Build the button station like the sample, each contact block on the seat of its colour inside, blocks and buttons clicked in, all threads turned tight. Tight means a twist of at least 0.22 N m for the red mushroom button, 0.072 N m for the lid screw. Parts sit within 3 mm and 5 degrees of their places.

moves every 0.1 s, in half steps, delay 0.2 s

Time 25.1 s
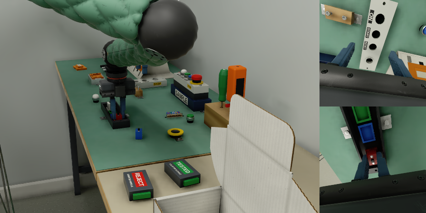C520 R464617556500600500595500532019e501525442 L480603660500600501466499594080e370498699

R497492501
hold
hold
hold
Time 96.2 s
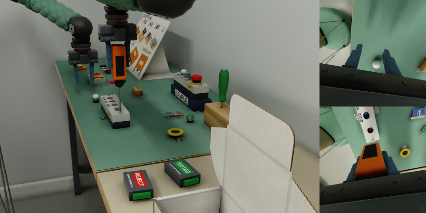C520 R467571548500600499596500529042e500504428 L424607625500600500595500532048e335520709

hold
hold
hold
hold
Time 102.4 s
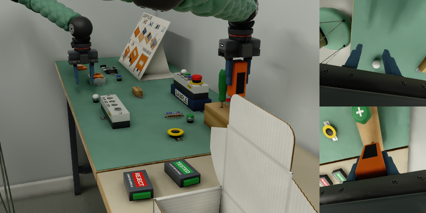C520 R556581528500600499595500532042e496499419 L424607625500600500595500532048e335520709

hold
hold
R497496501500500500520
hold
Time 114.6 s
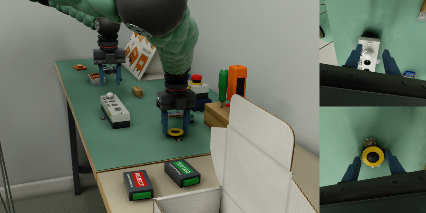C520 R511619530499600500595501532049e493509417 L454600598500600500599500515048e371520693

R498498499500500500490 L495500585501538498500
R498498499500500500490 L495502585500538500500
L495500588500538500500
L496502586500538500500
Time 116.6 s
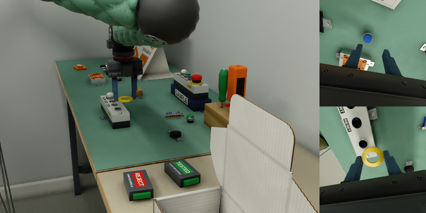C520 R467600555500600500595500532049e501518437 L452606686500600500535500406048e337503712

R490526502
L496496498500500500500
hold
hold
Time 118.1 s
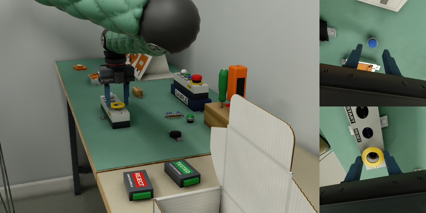C520 R464605556500600500595500532049e502521440 L452607687500600500533500405048e336504712

R498504499
R498508499
R497510501
R497508501
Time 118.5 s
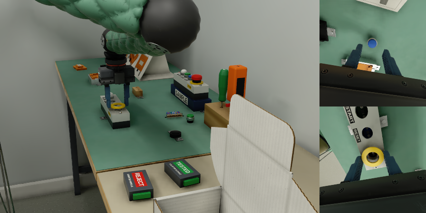C520 R464607556500600500595500532049e502521440 L452607686500600500533500405048e337504712

R500504500
R500504500
R497502501
R496502503
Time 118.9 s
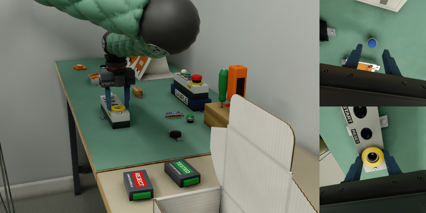C520 R465608556500600500595500532049e501522440 L452607687500600500533500405048e337504712

R495502502500500500500
R495502502
R494502499
R495502497
R496502498
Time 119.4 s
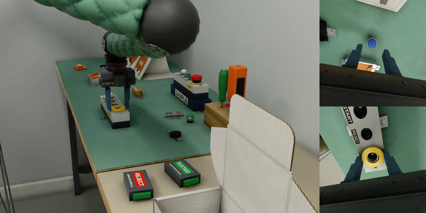C520 R465608556500600500595500532049e502522440 L452607686500600500533500405048e337504712

R500500500
hold
R497496501
hold
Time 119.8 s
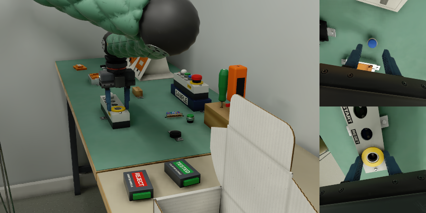C520 R464609556499600500595501532049e501522440 L452607687500600500533500405048e336504712

hold
R497498501
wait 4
R496496500
hold
hold
R497498501
hold
R497498501500500500511
hold
hold
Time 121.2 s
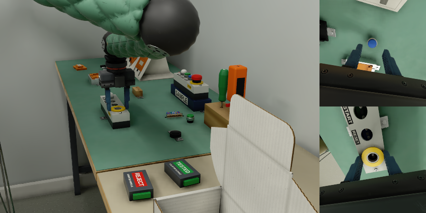C520 R464609556500600500595500532049e501523440 L452607687500600500533500405048e337504712

hold
hold
hold
R497486501
R498468499
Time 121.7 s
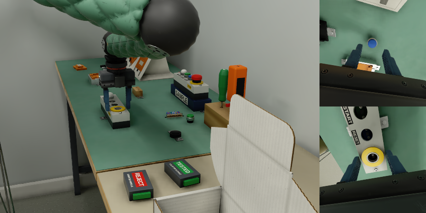C520 R464609556500600500595500532060e501523440 L452607687500600500533500405048e336504712

R507460499500498500488
R522470500
R546484503498496499500
R568494503498492499500
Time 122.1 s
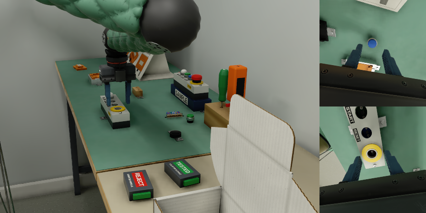C520 R467603557499600500594500533048e502520439 L452607686500600500533500405048e336504712

R588498505500488500500
R604498504500486500500
R607498506501486498500e506484505
R612498506501486498500e508484511
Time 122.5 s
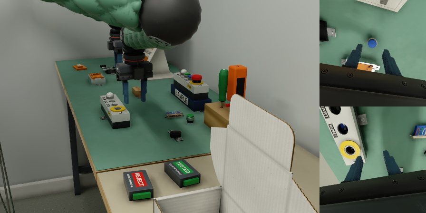C520 R484603557499600499592501540048e502516436 L452607687500600500533500405048e337504712

R610500505501488498500e509488514
R610500505500488500500
R605500506500486500500
R594500505501488498500
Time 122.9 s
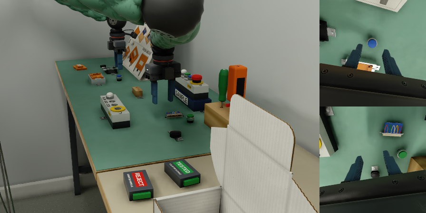C520 R508604558499600500587501549048e503513437 L452607687500600500533500405048e336504712

R572506503501490498500
R548514502501492498500
R521514502
R506506501
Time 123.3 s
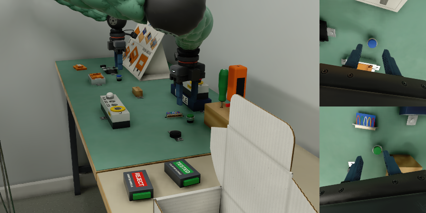C520 R524606559499600500583501555048e504513439 L452607687500600500533500405048e336504712

hold
hold
hold
hold
R498512499
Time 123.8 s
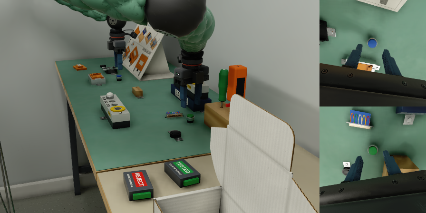C520 R525607559500600500583500556048e504513439 L452607687500600500533500405048e336504712

R498526499
R496538498
R498540499
R498536499
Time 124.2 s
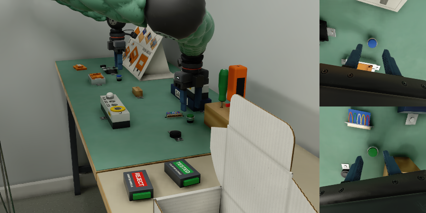C520 R525612559500600500583500556048e504515440 L452607687500600500533500405048e336504712

R496526498
R496510500
R497502501
hold
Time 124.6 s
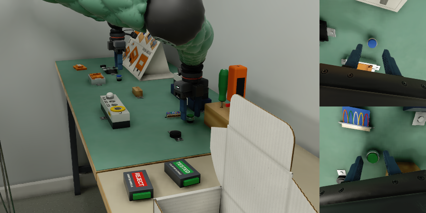C520 R525618559500600500583500556048e503518442 L452607687500600500533500405048e336504712

hold
R497496501498500499460
R497496501498500499460
R497496501500500500460
R498496499500500500467
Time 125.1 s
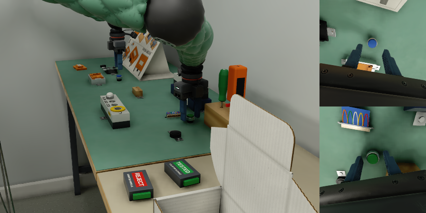C520 R525618559500600500583500556044e504518442 L452607687500600500533500405048e336504712

hold
hold
R496494500
R495476502
R490456502
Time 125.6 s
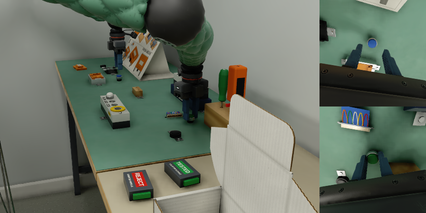C520 R525618559500600499583500556027e504518442 L452607686500600500533500405048e336504712

R477444506500502500500e506484505
R457442509500504500500e507484508
R431454516500506500500
R410468521500508500500
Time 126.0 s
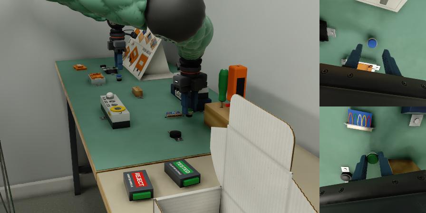C520 R522610560500600500584500555027e504514440 L452607686500600500533500405048e336504712

R399482527500510500500
R398486528500512500500
R393488528499512502500
R391488527499512502500
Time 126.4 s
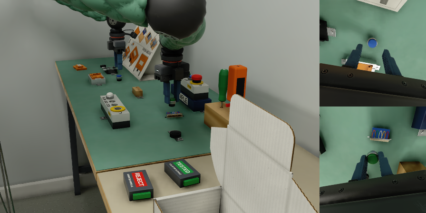C520 R505605564500600500587500550027e504516443 L452607687500600500533500405048e336504712

R394488527500512500500e510522546
R396488528500512500500e511522553
R393488528500510500500
R394490527500510500500
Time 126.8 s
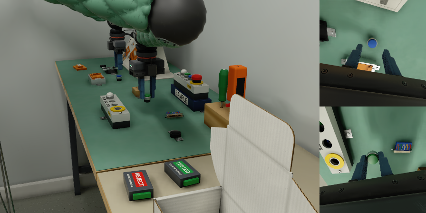C520 R483603570500600500591500542027e506520450 L452607687500600500533500405048e336504712

R406492521500510500500
R420494520500510500500
R444502514
R464508509499504502500
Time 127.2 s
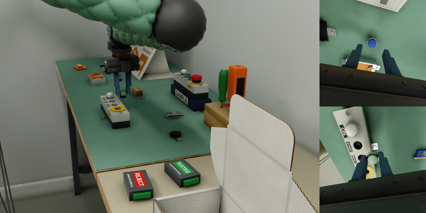C520 R463601575500600500594500535027e507526460 L452607687500600500533500405048e336504712

R483508503
R493502501
hold
hold
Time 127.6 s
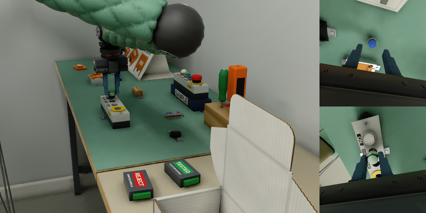C520 R457603577499600499595501532027e507529463 L452607687500600500533500405048e336504712

R498496499501500498500
hold
R498498499
hold
hold
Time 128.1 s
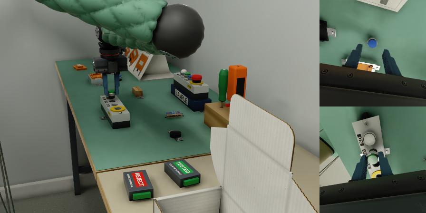C520 R457603577500600500595500532027e507529463 L452607687500600500533500405048e336504712

hold
R498506499
R501514498
R501514498
R498508499
R498506499
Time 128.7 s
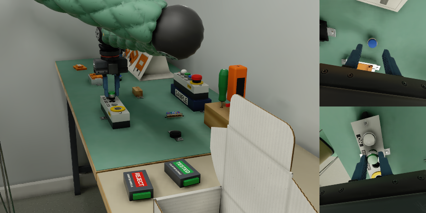C520 R457605577500600500595500532027e506530463 L452607687500600500533500405048e336504712

R498506499
R498508499
R498512499
R497518501
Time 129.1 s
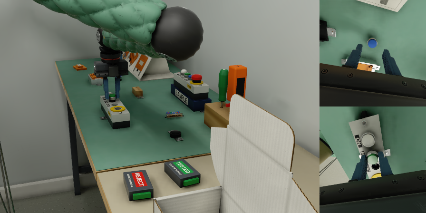C520 R457606577500600500595500532027e506531463 L452607687500600500533500405048e336504712

R498520499
R498526499e500508509
R498530499
R498526499
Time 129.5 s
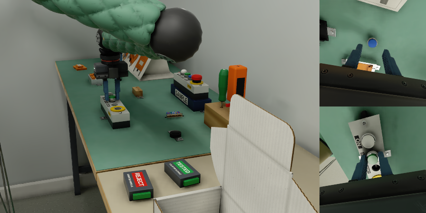C520 R457608577500600500595500532027e506531463 L452607686500600500533500405048e337504712

R498522499
R498514499
R498504499
R498498499
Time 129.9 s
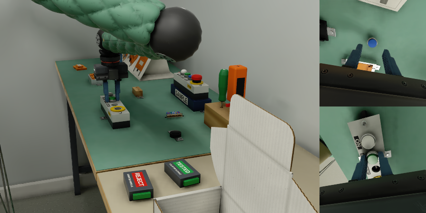C520 R457609577500600500595500532027e506531463 L452607686500600500533500405048e337504712

R498492499
hold
hold
hold
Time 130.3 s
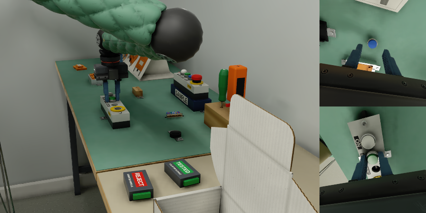C520 R457609577500600500595500532027e506531463 L452607687500600500533500405048e336504712

hold
L496512498
L498526499
L498540499
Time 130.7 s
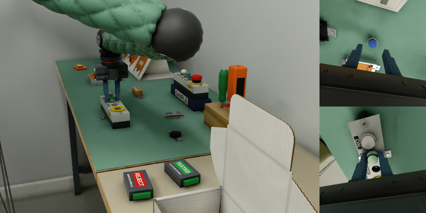C520 R457609577500600500595500532027e506531463 L452607687500600500533500405048e336504712

L497542501
L496536500
L496526498
L496514498
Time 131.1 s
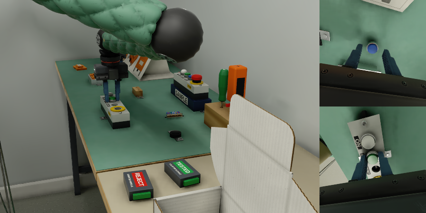C520 R457609577500600500595500532027e506531463 L452616687500600500533500405048e338509711

hold
hold
hold
R498496499
hold
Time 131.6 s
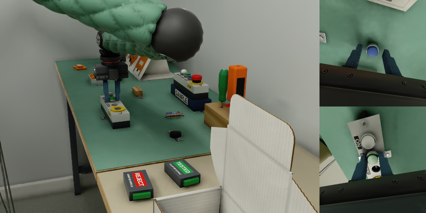C520 R457609577500600500595500532027e506531463 L452618687500600500533500405048e338510710

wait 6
R498498499500500500513
hold
hold
hold
hold
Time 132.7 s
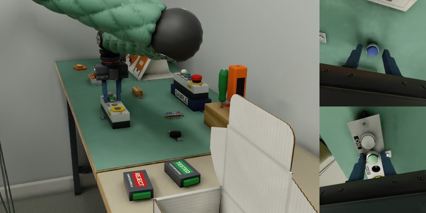C520 R457609577500600500595500532040e506531463 L452618687500600500533500405048e338510710

R498482499
R498458499
R501442507
R507440517500500500520 L498498499500500500460
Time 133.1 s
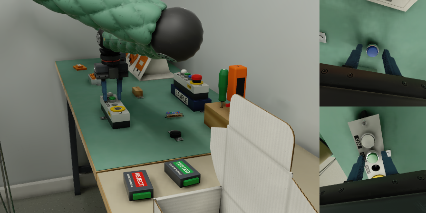C520 R457605577500600500595500532040e506530463 L452618687500600500533500405048e338510710

R519456537500502500500 L497498501500500500460
R530480556500506500500 L497498501500500500460
R540494579500506500500 L498498499500500500463
R546500589500508500500e508506581
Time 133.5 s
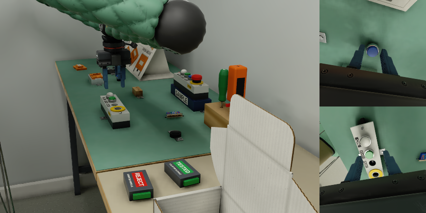C520 R463597586500600500595500530060e508527468 L452618687500600500533500405027e338510710

R552502596500508500500e507504587 L498498499
R554502597501508498500
R552502596501508498500
R550502595501508498500
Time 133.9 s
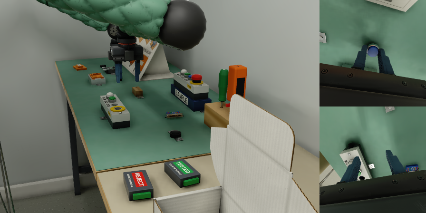C520 R473598604499600499597501525060e510528484 L452618687500600499532500405026e338510710

R554502597501508498500 L497484496
R554502595501508498500 L498462490
R557502595501508498500 L501448471500494500500
R559502591501508498500 L502452443500482500500
